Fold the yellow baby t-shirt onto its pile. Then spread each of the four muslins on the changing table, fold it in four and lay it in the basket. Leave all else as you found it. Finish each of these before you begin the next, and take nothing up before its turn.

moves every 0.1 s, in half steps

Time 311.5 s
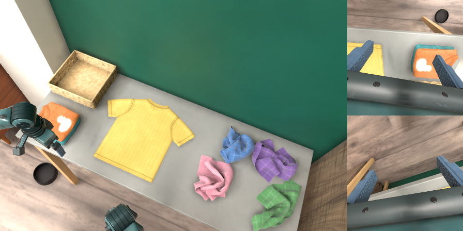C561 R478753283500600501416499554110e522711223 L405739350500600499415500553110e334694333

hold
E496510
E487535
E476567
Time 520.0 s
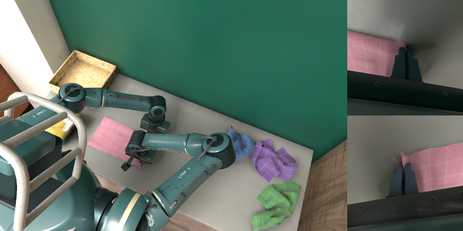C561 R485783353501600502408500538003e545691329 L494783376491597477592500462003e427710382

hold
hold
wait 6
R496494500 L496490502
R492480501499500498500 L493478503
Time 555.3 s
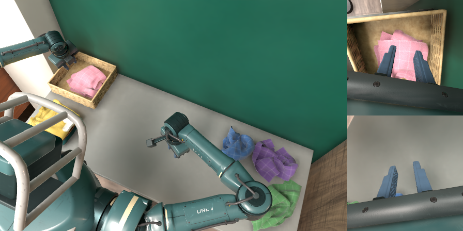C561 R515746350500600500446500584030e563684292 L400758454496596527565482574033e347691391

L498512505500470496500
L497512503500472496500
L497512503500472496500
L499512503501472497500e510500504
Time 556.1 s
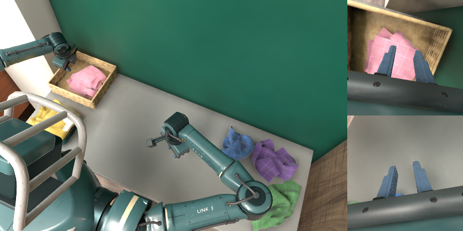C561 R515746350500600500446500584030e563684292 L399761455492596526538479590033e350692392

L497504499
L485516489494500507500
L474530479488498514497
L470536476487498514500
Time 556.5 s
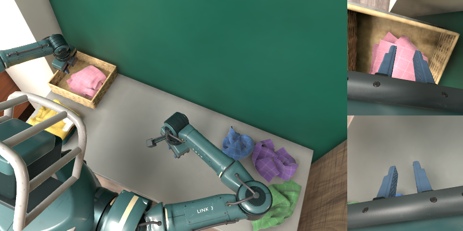C561 R515746350500600500446500584030e563684292 L396764453487597522539485591030e350693392

L473538477488498512500
L480536483491498508500
L486534488494498507500
L491534495495500504500
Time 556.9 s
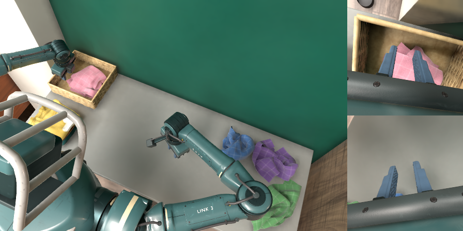C561 R515746350500600500446500584030e563684292 L391772449480597514538494592030e351696393

L495532498
L497530499498500501500
L497530499
L500528500
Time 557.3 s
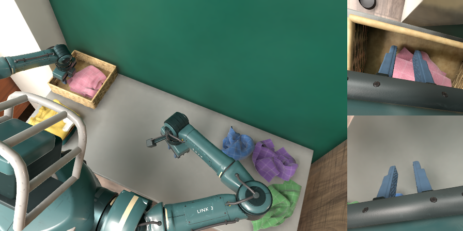C561 R515746350500600500446500584030e563684292 L390779449479597513538496592030e352699393

L500526500
L500516500
Le503498503
hold
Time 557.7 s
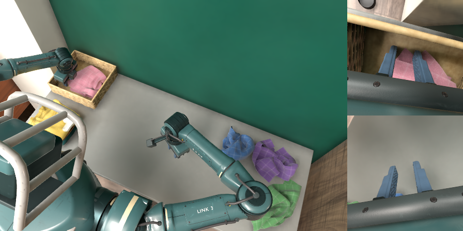C561 R515746350500600500446500584030e563684292 L390783449479597513538496592030e353700394

hold
L500504500
L500506500
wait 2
L500506500500500500493
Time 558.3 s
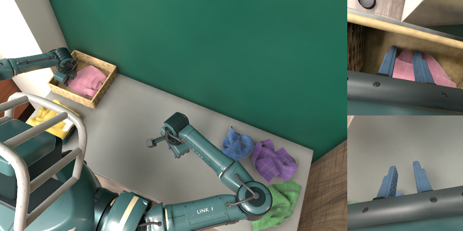C561 R515746350500600500446500584030e563684292 L391783449479597513538496592030e353700394

hold
hold
L498506501
L498506501500500500492
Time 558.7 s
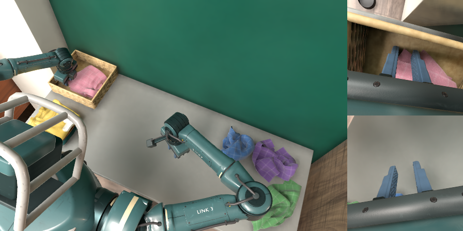C561 R515746350500600500446500584030e563684292 L391783449479597513538496592024e353700394

hold
hold
L497506499498500501500
L497506499498500501495
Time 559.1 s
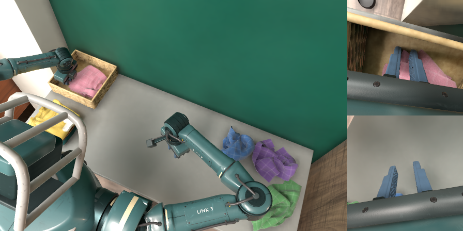C561 R515746350500600500446500584030e563684292 L391783449479597513538496592012e353700394

hold
hold
hold
L499506498498500501497
hold
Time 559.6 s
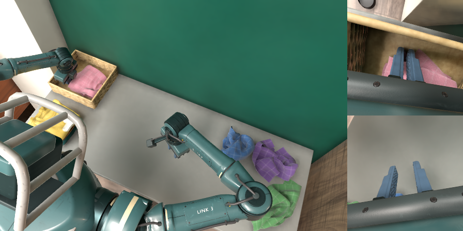C561 R515746350500600500446500584030e563684292 L391782449479597513538496592007e354700394

hold
hold
L499506498500500500497
hold
L497508499498500501505
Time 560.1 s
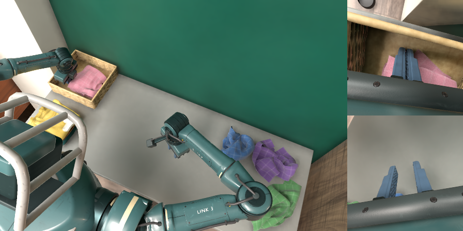C561 R515746350500600500446500584030e563684292 L391782449479597513538496592002e353700394

hold
L497508499498500501495
hold
hold
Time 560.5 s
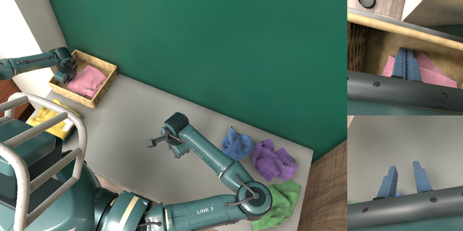C561 R515746350500600500446500584030e563684292 L391782449479597512538496592002e354700394

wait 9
L499500498
L499490498
L499478498
L501470497
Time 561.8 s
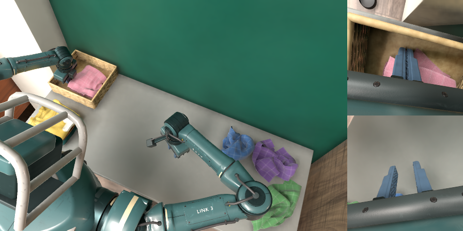C561 R515746350500600500446500584030e563684292 L391780449479597512538497592002e353699393

L501466497
L504464498
L506458498
L507452495
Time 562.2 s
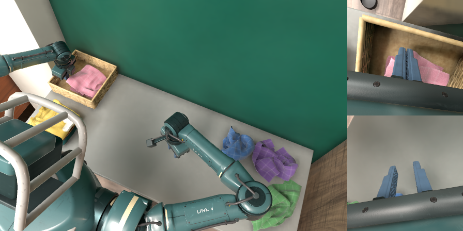C561 R515746350500600500446500584030e563684292 L391772448479597512538497592002e351696393

L509446492501500497500e488472497
L511440491500500496500e486470493
L513434490500500496500e489472494
L515432489498500496500e494474496
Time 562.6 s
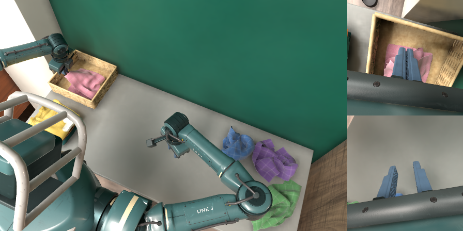C561 R515746350500600500446500584030e563684292 L394759446482597513538495592002e349690392

L515428489498500496500
L515424489500500496500
L516422487499500494500
L520416485498500494500
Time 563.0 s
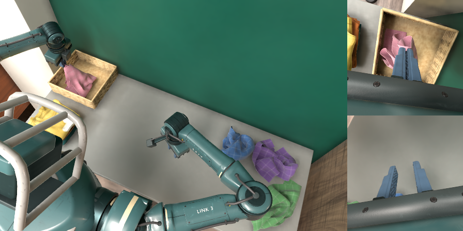C561 R515746350500600500446500584030e563684292 L397743444485598513538494592002e347684391

L520412485498502494500
L520418485498502494500e502466495
L513448490498500496500
hold
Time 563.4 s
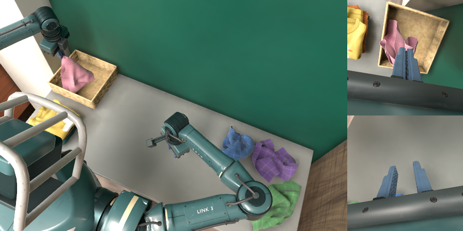C561 R515746350500600500446500584030e563684292 L401726441489599512539493592002e348678390

hold
hold
hold
hold
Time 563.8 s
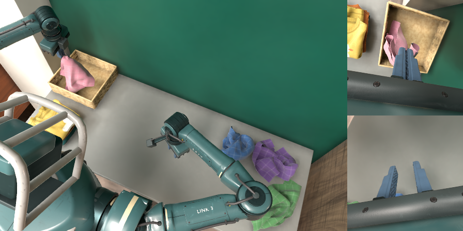C561 R515746350500600500446500584030e563684292 L401727441489599511538494592002e348678390

hold
hold
hold
hold
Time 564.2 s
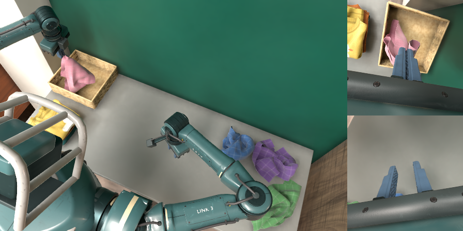C561 R515746350500600500446500584030e563684292 L401727441489599511538494592002e348678390

hold
hold
hold
hold
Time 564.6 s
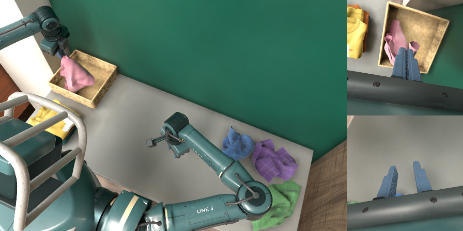C561 R515746350500600500446500584030e563684292 L401727441489599511538494592002e348678390

hold
L500494500
L502470499501500497500
L504442498500500496500
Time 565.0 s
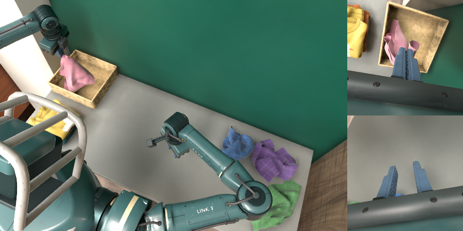C561 R515746350500600500446500584030e563684292 L401724441490599512538493592002e348678390

L507430497501500493500
L511430495501500493500
L513430495501502491500
L516432491501502491500
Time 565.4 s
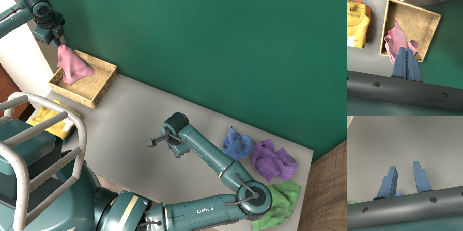C561 R515746350500600500446500584030e563684292 L404709440496599512538490592002e349673389

L518432490502500490500e507474495
L522432491504500490500e508470494
L527428486505500487500e511470495
L534424479506502484500e510472493
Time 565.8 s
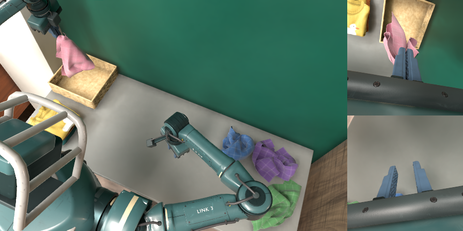C561 R515746350500600500446500584030e563684292 L408694438504599515537484591002e351667388

L542422471508502483500
L551422466507502482500
L555440461506502484500
L555460461505500487500
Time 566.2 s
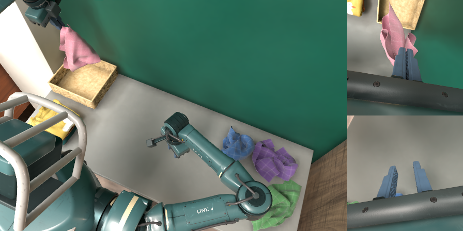C561 R515746350500600500446500584030e563684292 L419678431516596521536475590002e354662387

L553480462502500488500
L552494463499500492500e516488502
L551502461498502494500e518488501
L551504461498502494500
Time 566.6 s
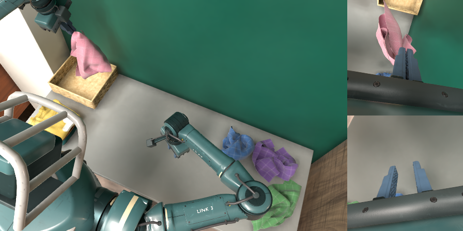C561 R515746350500600500446500584030e563684292 L430675423522595521535472590002e357659387

L550504459
L552506458498500496500
L554508458498500496500
L553510456
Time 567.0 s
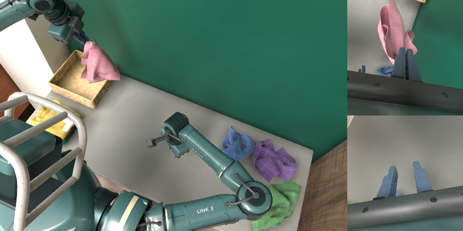C561 R515746350500600500446500584030e563684292 L442676414525595520534472590002e363658388

L553512456499502498500e529488501
L549514457
L530510472499500498500
L509504492
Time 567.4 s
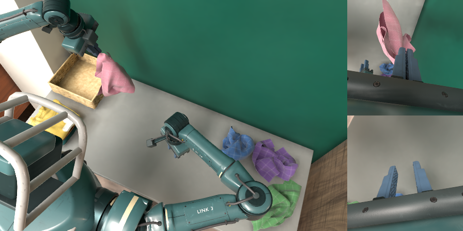C561 R516746350500600500446500584030e563684292 L452679405526595519534472590002e369656389

hold
hold
hold
hold
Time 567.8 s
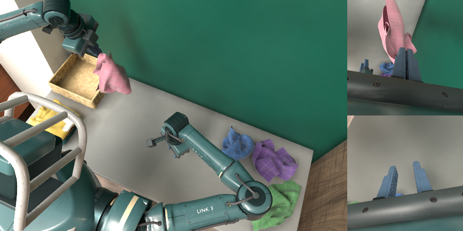C561 R515746350500600500446500584030e563684292 L452679405526595519534472590002e369656389

hold
hold
hold
hold
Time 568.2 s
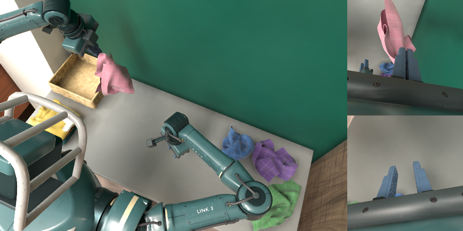C561 R515746350500600500446500584030e563684292 L451679405526595519534472590002e369656389

hold
hold
hold
hold
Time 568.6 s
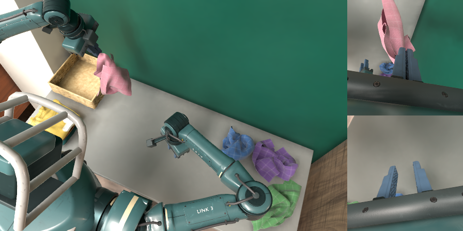C561 R515746350500600500446500584030e563684292 L451679406526595519534472590002e369656389

hold
hold
hold
hold
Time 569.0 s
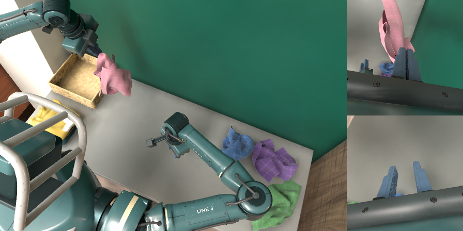C561 R515746350500600500446500584030e563684292 L451679406526595519534472590002e369656389

hold
hold
hold
hold
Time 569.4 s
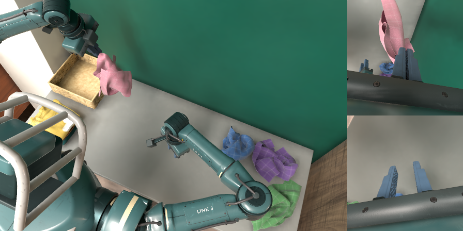C561 R515746350500600500446500584030e563684292 L451679406526595519534472590002e369656389

hold
hold
hold
hold
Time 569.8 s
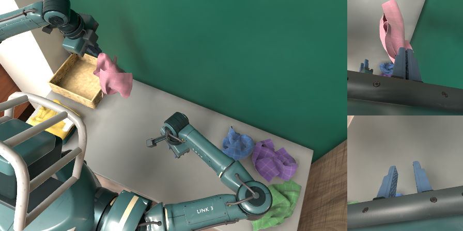C561 R515746350500600500446500584030e563684292 L451679405526595519534472590002e369656389

hold
hold
hold
hold
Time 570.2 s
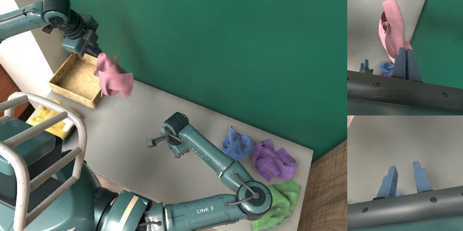C561 R515746350500600500446500584030e563684292 L451679405526595519534472590002e369656389

hold
L502500499
L507500497 B500503500
L513500495 B500506500
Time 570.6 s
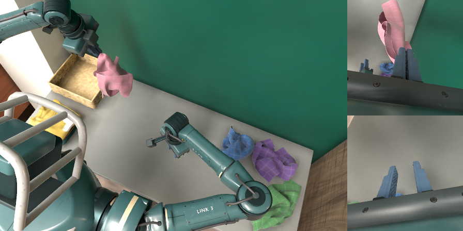C561 R515746350500600500446500584030e563684292 L452679405526595519534472590002e369656389

L515500494 B500509500
L517500495 B500511500
L523500492 B500512500
L526500489 B500513500
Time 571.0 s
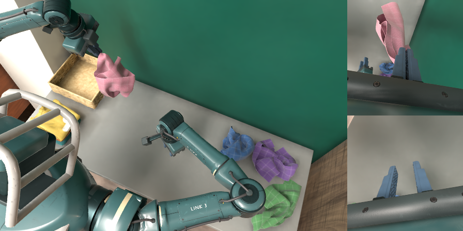C561 R511746352500600500446500584030e558684294 L452679406526595519534473590002e369655391

L526500489 B500514500
L526500489 B499515500
L526500489 B499515500
L523500488 B500514500
